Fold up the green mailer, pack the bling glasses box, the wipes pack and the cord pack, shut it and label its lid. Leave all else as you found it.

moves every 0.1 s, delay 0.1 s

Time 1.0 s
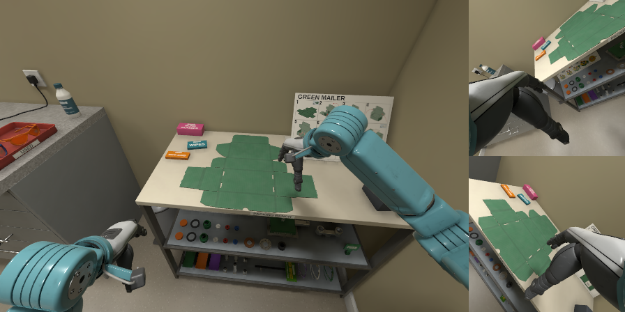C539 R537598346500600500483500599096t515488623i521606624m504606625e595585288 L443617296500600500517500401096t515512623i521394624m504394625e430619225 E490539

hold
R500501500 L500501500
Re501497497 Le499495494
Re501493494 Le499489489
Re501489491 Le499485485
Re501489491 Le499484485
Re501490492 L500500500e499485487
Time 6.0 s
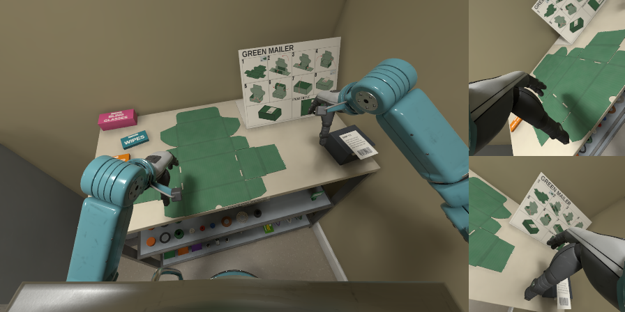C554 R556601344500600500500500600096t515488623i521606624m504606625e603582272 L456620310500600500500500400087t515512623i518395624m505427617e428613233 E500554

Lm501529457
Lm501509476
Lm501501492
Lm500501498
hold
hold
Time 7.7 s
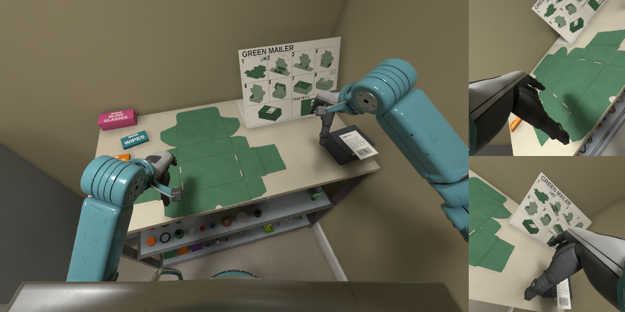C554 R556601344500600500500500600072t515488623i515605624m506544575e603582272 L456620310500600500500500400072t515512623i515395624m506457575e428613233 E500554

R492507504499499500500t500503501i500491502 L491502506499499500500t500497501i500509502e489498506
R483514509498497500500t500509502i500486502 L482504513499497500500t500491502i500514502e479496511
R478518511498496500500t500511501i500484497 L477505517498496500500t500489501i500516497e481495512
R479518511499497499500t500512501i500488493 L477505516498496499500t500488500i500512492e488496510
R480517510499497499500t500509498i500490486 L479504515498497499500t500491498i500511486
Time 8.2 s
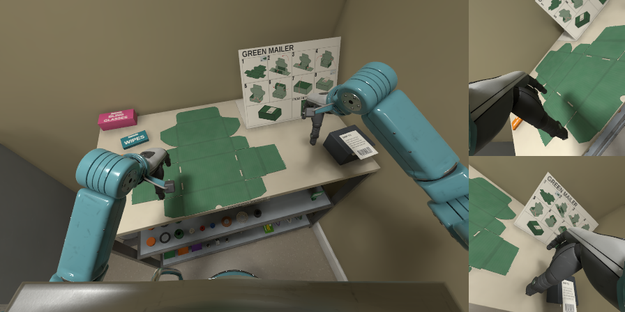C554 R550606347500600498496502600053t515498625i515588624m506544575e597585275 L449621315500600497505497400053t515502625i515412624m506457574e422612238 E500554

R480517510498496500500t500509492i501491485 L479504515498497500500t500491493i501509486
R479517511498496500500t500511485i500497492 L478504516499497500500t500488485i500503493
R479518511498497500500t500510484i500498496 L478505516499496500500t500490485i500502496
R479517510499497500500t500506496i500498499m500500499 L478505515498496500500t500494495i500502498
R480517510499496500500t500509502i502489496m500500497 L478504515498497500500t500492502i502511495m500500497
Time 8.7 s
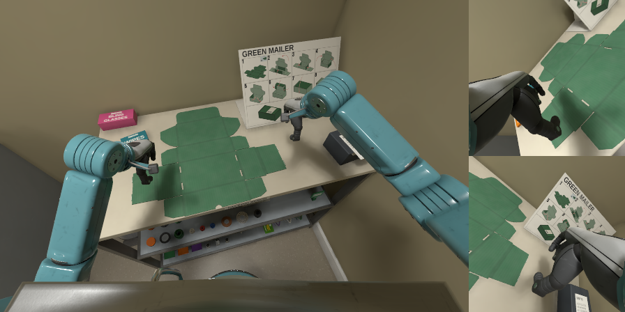C554 R539616353501600494490506599032t516514610i516578608m506544575e587587280 L437624323501600494511494401031t516485610i516422609m506457574e418610243 E500554

R480517511498496500500t500502497i500499499m500499500 L479505516499497500500t500499497i500500499m501500500
R480518511498497500500t500507494i501495498m500500499 L479506516499496500500t500494495i500505499m500500499
R482519511499497500500t500497495i499505501m500500501 L480510515498496500500t500502495i499495502m500500501
R485521511499497500500 L483513515498497500500
R489524511498496500500 L487518514499497500500
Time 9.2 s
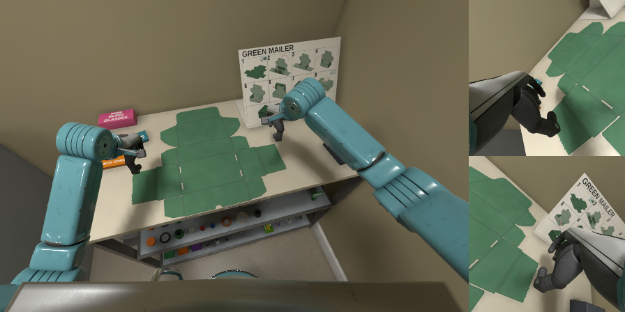C554 R529625358502600491483509598025t516519607i516574607m506544573e577587284 L426627331502600490517490402025t516481607i516426607m506457574e415608248 E500554

R493525512498496500500 L490521513499497500500
R496526512499497500500 L494524511498496500500
R498526511499497500500 L496524510498496500500
R500527511499497500500 L496525510499497500500
R500525511499497500500 L496523509499497500500
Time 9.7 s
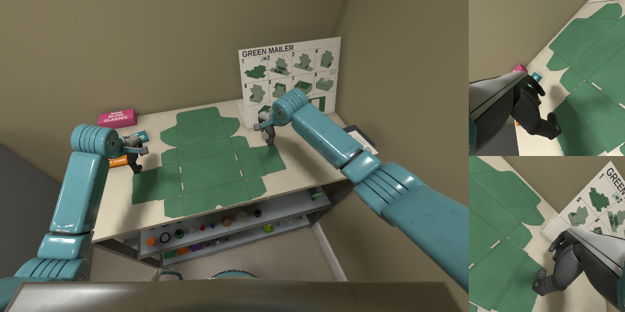C554 R526639364503599487477513597029t516516607i516577607m506544574e570586286 L422639337503599487523487404028t516483607i516423608m506457574e417608251 E500554

R499516507499498500500 L498515505
hold
hold
hold
hold
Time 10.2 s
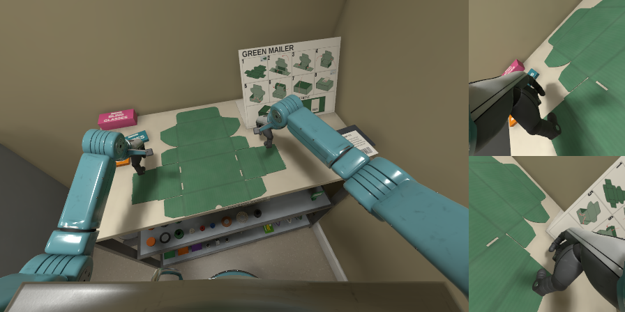C554 R526644367503599486475514596029t516516607i516577607m506544574e567586288 L421644339503599487525486404028t516483607i516423608m506457574e418608251 E500554

hold
R502518502 L501518502
R503534503 L502534504
R502533502 L502533503
R501520499 L501520499
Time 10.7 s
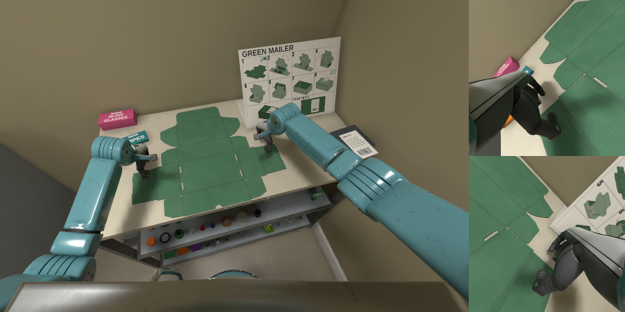C554 R527654367503599486475514596029t516516607i516577607m506544574e562586287 L422654340503599486525486404028t516483607i516423608m506457574e420608251 E500554

R502509490 L502509490
R505503482 L505503482
R507500478 L506500478
R507500477 L506500477
R506500476e523510484 L506500477
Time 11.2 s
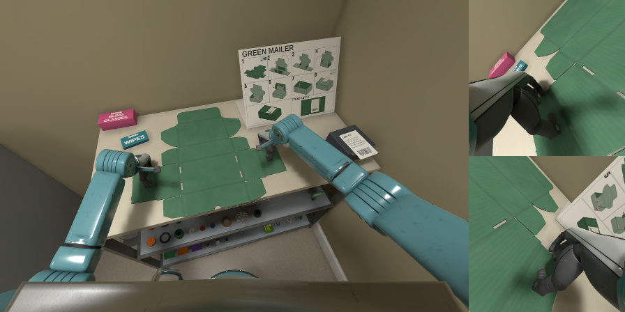C554 R529657359503599487475514596029t516516607i516577607m506544574e570592281 L424657331503599487525486404028t516483607i516423608m506457574e420611242 E500554

R504497478e522507486 L506497479t500503502i500497502
R500483483501499500500 L505484490500502499500t499508509i499492510
R493469487503499501500 L505471503500505499500t499511514i499487517
R485468478506498502500 L508471512500511498500t498514514i500488513
R479476464509497503500 L513479514500516498500t501510508
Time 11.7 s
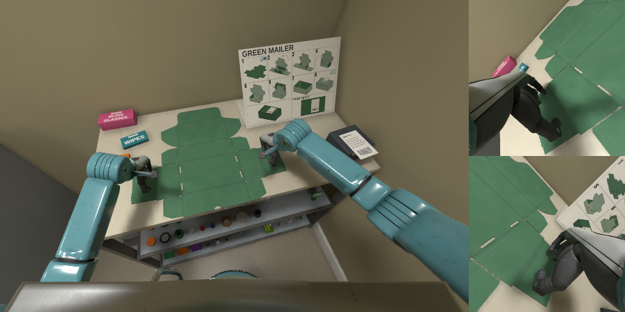C554 R527647349502600492473508596029t516516607i516577607m506544574e580595274 L428648328504599487517487402048t515495621i515409624m506457574e418610240 E500554

R476482456511496504500 L516484514500518497500t501506504i500495502
R475486454511496504500 L517485514501518497500t501502501i500497501
R474494454511497504500 L516485514501518497500t500502500
R473501454511497504500 L516486514501518497500t499502500
R473506455511496504500 L518489514501518497500
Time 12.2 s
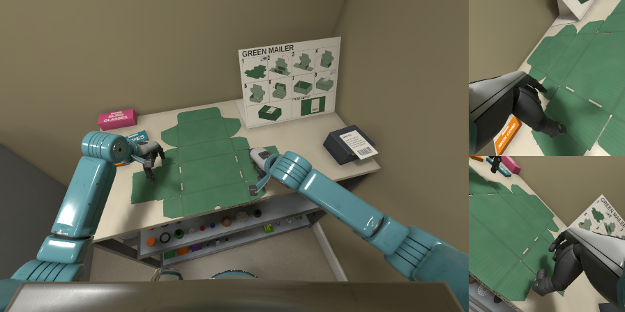C554 R513641326495599513468486594029t516516607i516577607m506544574e585604256 L436639336504599487484488402056t515502624i515405626m506457574e415607251 E500554

R473509455511496504500e496513463 L520492514501518497500
R473510455511497504500e494512462 L521497514501518497500
R474510457510497504500 L522501513501518497500
R481507469508497503500 L523504512501518496500
R489504482505498501500 L522505512501518497500
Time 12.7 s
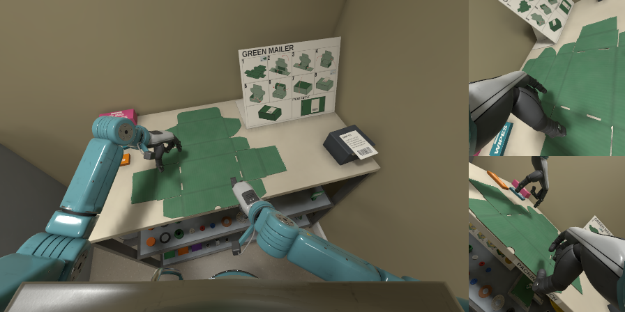C554 R500645305487595530464467587029t516516607i516577607m506544574e582610237 L447638343505599487452491413057t515503624i515405626m506457574e416603261 E500554

R496502493 L522506512501518497500
L523505513501518497500
L523505512501518497500
L522506511501518497500
L520510510501518497500
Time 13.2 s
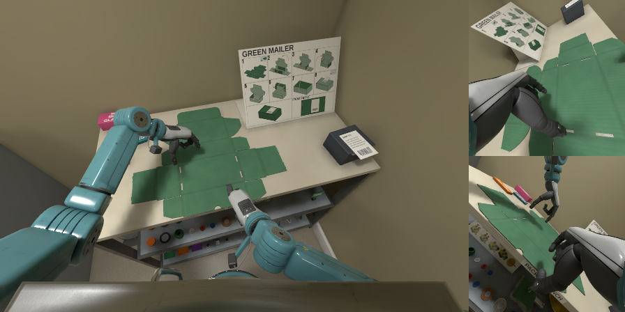C554 R499646303487594532463466587029t516516607i516577607m506544574e581611235 L459641349506599486425495434057t515503624i515405626m506457574e421598273 E500554

L517515510501518497500
L510520506501518497500
L504523503501516497500
L501522500501510499500
L500517500
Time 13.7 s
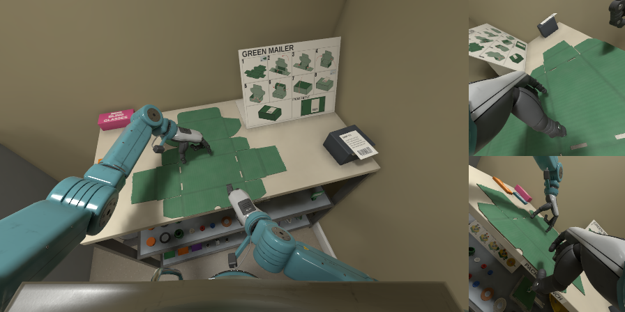C554 R499646303487594531463466587029t516516607i516577607m506544574e581610235 L464651352507599486410500457057t515503624i515405626m506457574e429591283 E500554

L500510500500501500500
hold
hold
L499502499
R499503502 Lt500498500
R496520511502501501500 L499504499i500499499
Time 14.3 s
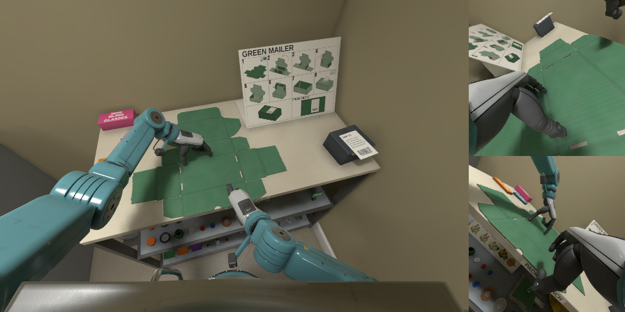C554 R499646303487594531463466587029t516516607i516577607m506544574e581611236 L464654352506599486409500458058t515503624i515405626m506457574e429590284 E500554

R492535520505502502500 L499506499
R491533524505501502500 Lt500497500
R492520524503501502500e485502512
R494508520
R496501515 Lt500496501
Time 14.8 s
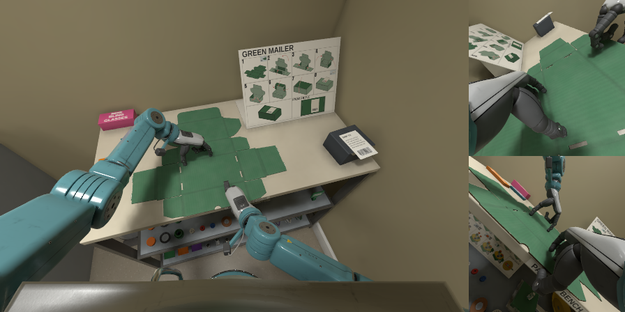C554 R495659314485592537466460585030t516515607i516577607m506544574e573612239 L464654352506599486409500458059t516504624i516404625m506457574e430589284 E500554

R498488510t500501500
R499476509499500499500t500503499 Lt500496501i499500501
R498468509498500499500
R497466510498500499500t497507497 Lt500495501
R497469507497500499500 Li500501500
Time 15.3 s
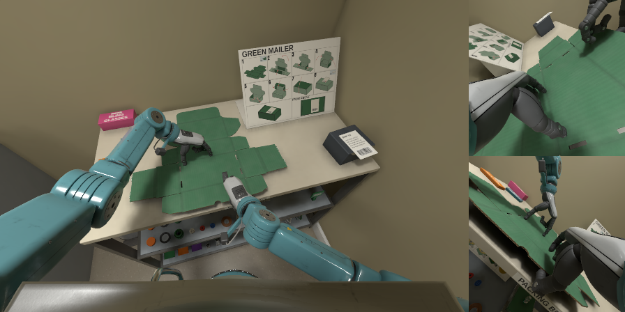C554 R495648317487593535466463586029t516516607i516577607m506544574e574611244 L464653353506599486409499458059t516504624i514403626m506457574e430589285 E500554

R497467509496500499500e499495521 Lt499494501
R496461516495499498500e495492530 Li501500500
R495456522495499497500e489490536 Lt499493501
R493454527494500498500e483488539
R491457532494500498500e479485542 Lt500492502
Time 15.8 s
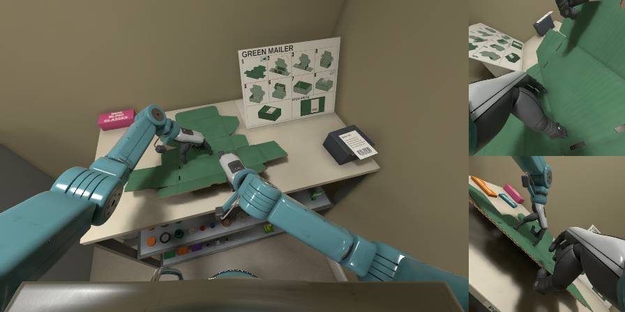C554 R493628326490596527465471589028t516517607i516577607m506544574e570607259 L464652354504599485409498458060t514505624i515404626m506457574e430588286 E500554

R490461537494500498500t500501498e477480543 Lt500491502
R490467538494500497500 Lt503491502
R494480525 Lt509491502
R498493509t500499499 Lt507496501i500502500
Lt506491501i500511501m500500498
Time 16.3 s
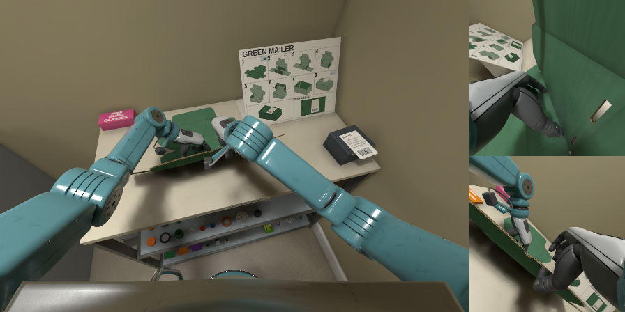C554 R489615339493598520464479591027t516519606i516577607m506544574e561599274 L464653353505599486409499459056t510501625i516404626m506457574e430589285 E500554

Rt500498500 Lt505483501i500519501m500500497
Rt500498500 Lt505481501i500519501m500500497
R501502498t500498500 Lt505488501i500509501m500500497
R504513484502500501500 Lt505495501i500499500m500500497
R507526470504500502500 Lt505499501i500495500m500500497
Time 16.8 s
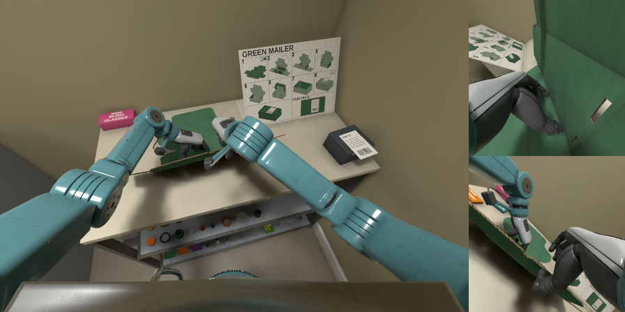C554 R490616337492597521464478591029t516516607i516577607m506544574e563601272 L464653353506599487409500459045t511496625i516416627m506457569e430589284 E500554

R509535464505500502500 Lt505501500i500494499m500500497
R508539467505500502500 Lt505502500i500493499
R507543472505500502500 Lt505503500i500494499m500499500
R505543476505500502500 L499505496i500495500
R504536483504500502500e511506475 L499493496t505504500i500496500m500500503
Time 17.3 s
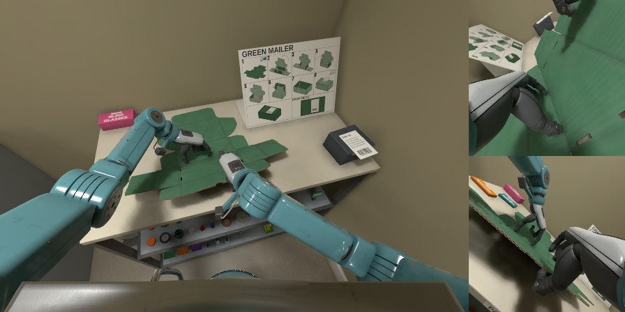C554 R494637320488595530465468588029t516516607i516577607m506544574e573610251 L464653353506599486409499459051t511498625i515408626m506456567e430589284 E500554

R502527490503500501500 L500480496t504504500i499496500m500501505
R501521494503500501500 L506474495498500498500t501508499i499492499m500500506
R501521495502500501500 L511481491496502498500i500493499
R502521497502500501500 L512503492494503497500t500505500
R501522498502500501500 L509523495493504497500m500500501
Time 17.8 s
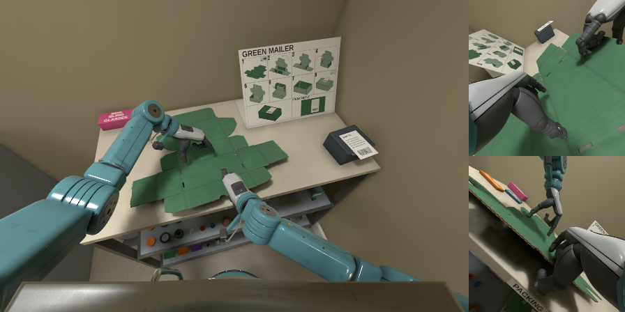C554 R495649317486593535466462586029t516516607i516577607m506544574e574611244 L468646349508598481408500461065t515507624i515399625m506456574e429591283 E500554

R501523499502500501500 L505528498495503498500
R500521499502500501500 L502522499498501499500
R500507499500500500500 L500513500
R500494500497500499500
R499485505496500498500t501498500
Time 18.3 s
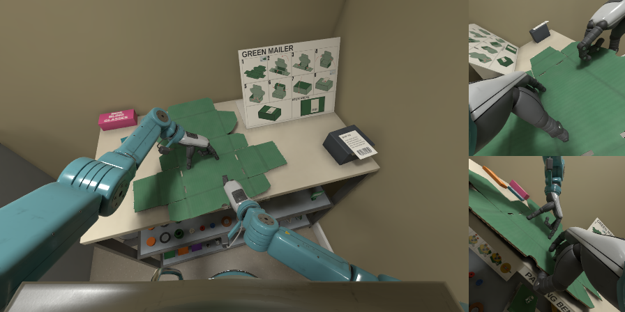C554 R495655317486592535466462586029t515517607i516577607m506544574e573612242 L470654349510597476407500463067t516509624i516399625m506456574e434585289 E500554

R498480508496500498500e502496517 Lt499497500i499500500
R497476514494500498500t501500500e498494525
R495474521493501497500e492493531 Lt497496501i498500500
R493476528493502497500
R493482533495504498500 Lt497495502
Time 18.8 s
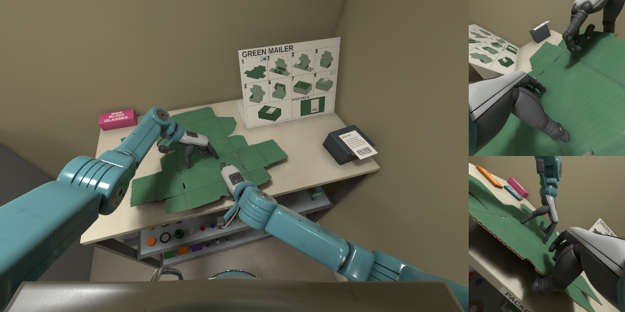C554 R493643324491596526466472590030t516515607i516577607m506544574e570609255 L469653350510597477407500463067t516510624i514399625m506456574e434584289 E500554

R492489538499506500500 L499511495t497495501
R492497541502507501500 Lt498496501i502502501
R492507540504507501500t500502499 Lt499492502i503508503m500500499
R494512533504506501500 Lt500487503i504514504m500500497
R497503510501502500500t500504499 Lt501483503i505518504
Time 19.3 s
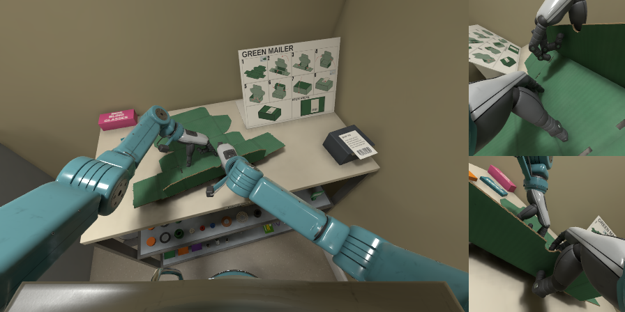C554 R490643341493596528475471592033t514513608i516577607m506544574e560606263 L469653351510597478408501461065t512507624i510398624m506456573e433585289 E500554

R500491487499497500500t502506498 Lm500500497
R503490473498495500500e518503491 Lm500500497
R506496469497494500500t502504498 Lm500500497
R505502472498495499500 Lt503490502i502509502m500500497
R505504476499496499500 Lt503494501i501502500m500500497
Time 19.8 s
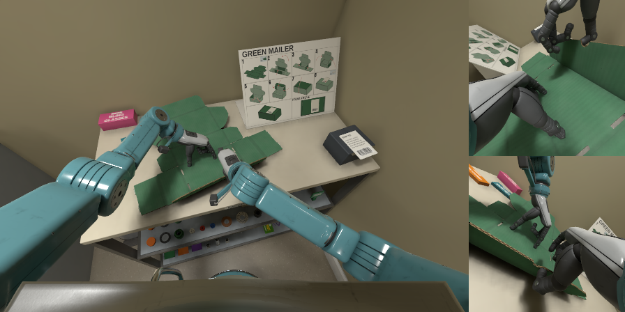C554 R492641329492597525468474591027t516519606i516577607m506544574e567608258 L469654350510597477407501463056t512503625i514409627m506456568e434585289 E500554

R507494478500497500500 Lt504497501i501498500m500500497
R513483479t499497502i499502502 Lt504499500i501496499
R522477486498498499500t499490510i499508510 Lt504500500i501495499
R529476496496496498500t499487516i499513518 Lt503501500i500495499m500500502
R533477503496496498500t498484515i500513514e532486513 Lt503501500i500496499m500500503
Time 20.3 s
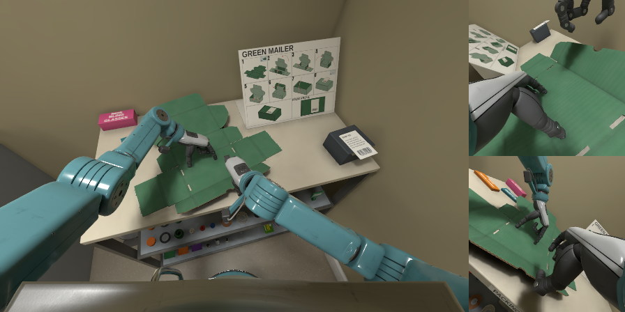C554 R501632321491597522463476590040t516510616i515586619m506544574e578607255 L470654349509597477407500463060t513505625i515404626m506456566e434585289 E500554

R533480507496496498500t499483509i501511507 Li500497499m500500504
R531488516496496498500t501489503i501508501 Lt502500500m500500503
R528496526495495498500t500494500 Lm500500503
R525503533495496497500 Li500498500
R524505535496496498500t500499500 Lm500500502
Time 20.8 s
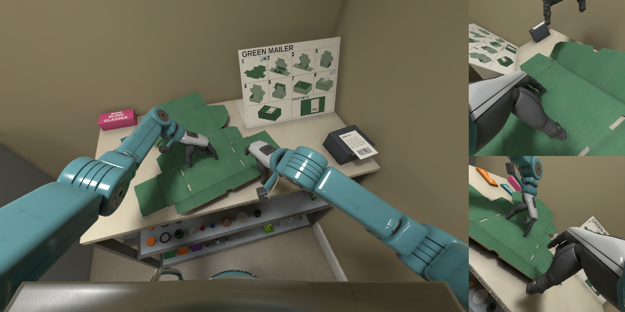C554 R517627330494599514455485588063t515494624i516599625m506544574e591598263 L470654349509597477407500463062t513506624i515401626m506456571e434585289 E500554

R523506534496496498500 Lt502500500
R523507534496496498500
R519514532496496498500 Lm500500501
R516523529496496498500 Li500499500
R511531522496496498500
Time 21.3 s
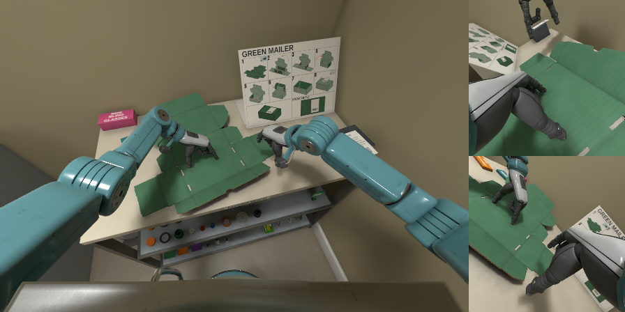C554 R528633346497600506448493585063t515494625i516599625m506544574e593591271 L470654349509597476407499463063t513506624i515401626m506456572e434585289 E500554

R507536517497496498500
R503539511497495498500
R501539506497496498500
R500531502498498498500
R500522500499499499500 L498504496t502501501
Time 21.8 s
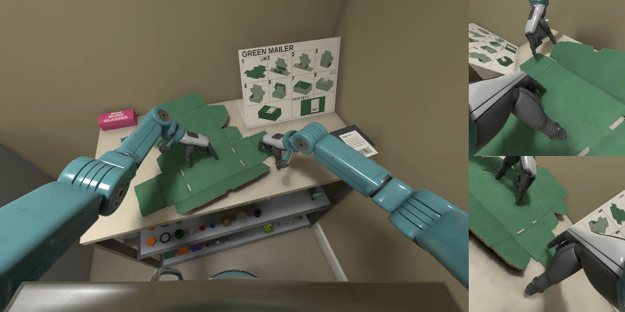C554 R530652351500600500442500581063t515494625i516599625m506544574e586592275 L470654349509597476407499463063t513506624i515401626m506456573e434585289 E500554

R500511500 L498488496t502501500i500498499m500500501
L497471497499499499500t502497500i500500499m500500502
Ri500501500 L490467502500493501500t501491500i500505499
Ri500501500 L482476504500487504500t501489498i500507499
L477484505500483506500t500489492i500507498
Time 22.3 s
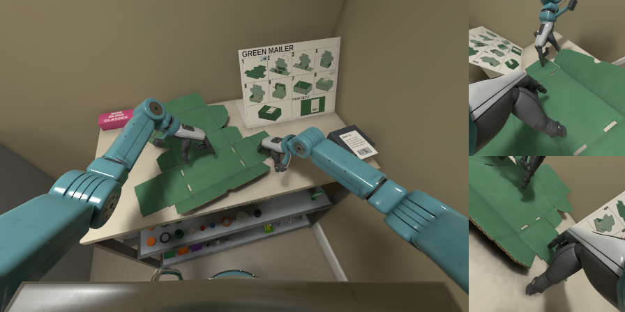C554 R530654352499600501442499581063t515494625i515599626m506544574e586593274 L466643349508597477411497455052t515498624i515407626m506456574e427591283 E500554

Ri500502500 L476486505500481506500t500494494i500509490
L476487506501481506500t500497494i500505492
L475487506501481506500t500498496i500503493
L475488506500481506500t500487496i501509501m500500498
L475488507500481506500t499499499i500500499m500500499
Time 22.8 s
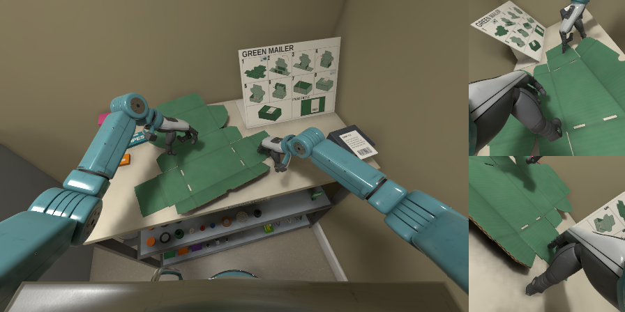C554 R530654352499600501442499581063t515494625i515600626m506544574e586593274 L452635352505598480433488427036t516488615i515418617m506456574e419594276 E500554

L476490510500481507500m500500501
L477492513500482507500t500506500m500500501
Rt499500499 L480495518501482507500
Ri500502499 L482498522501481506500
L485501524500481506500
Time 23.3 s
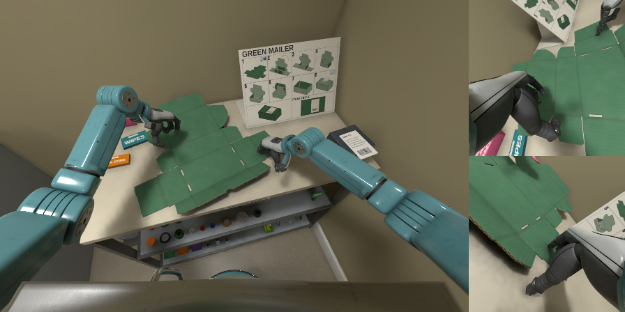C554 R530654352500600501442499581063t515494624i515599626m506544574e586593274 L441632360500598482463483409040t515490615i515416616m506456574e417592278 E500554

L487502525500482507500
L487503526501482507500
Rt501500501i501503498 L487503526501481507500
Ri501503498 L487504526501481507500
Ri501504497 L488504526501481507500
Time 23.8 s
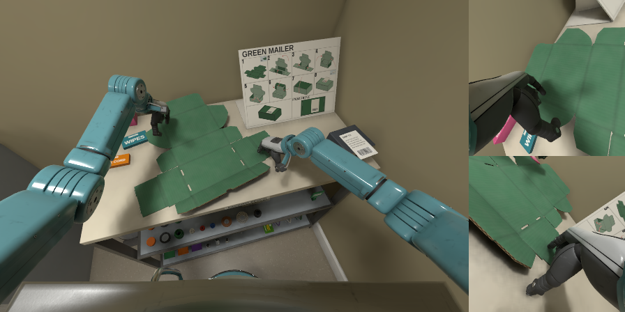C554 R530654352500600501442499581063t515493624i515599626m506544574e586593274 L433633373495598481499481402040t515490615i515416616m506456574e424584287 E500554

Ri501506497 L488504525501482506500
Ri501506497 L489504524501484506500
L493503517501489505500
Ri500502500
Rt500500499i500500501 L499500501
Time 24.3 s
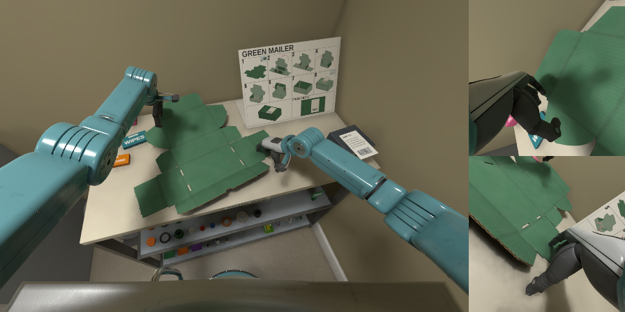C554 R530654352500600501442499581066t515494625i516605623m506544574e585593274 L429634382491598480523482404040t515490615i515416616m506456574e433570297 E500554

Rt499500499i499498501 L499500500
Ri500497501
R501502499i500496502 L502501501 B500499502
R503502496499501500500i500495502 L504500501500501500500 B502497505
R504502493499502500500i500495502 L506500501500502500500 B504495509
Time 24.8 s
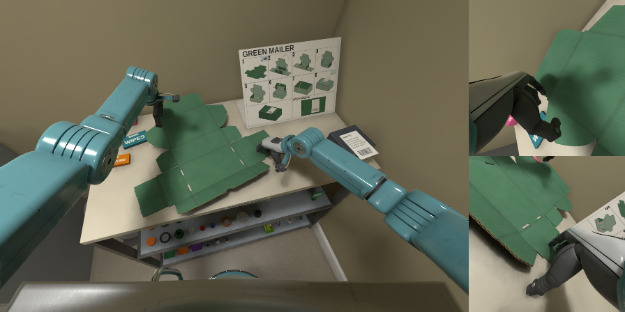C554 R530654351500600501442499581066t515493624i515604624m506544574e586593274 L429634382491598480523483404040t515490615i515416616m506456574e433571297 E500554

R506503491499503499500t500500501i500494502 L509500502500503500500 B505493513
R507503488499504499500 L511501502500503500500 B506491516
R508503486499504499500i501494501 L512500501500504500500 B507490519
R509503485499504499500t501501500 L513500501500504500500 B508489520
R509503485499505499500i501494501 L513500501500504500500 B508489520
